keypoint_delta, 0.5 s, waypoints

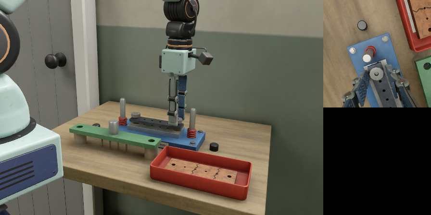R 51 271 755, 1 100 0, -43 0 -90, 39. Base. Camera 355, 1 31 95, 100 -3 0

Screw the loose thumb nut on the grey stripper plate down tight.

R500500497464500463537499537 B500500500
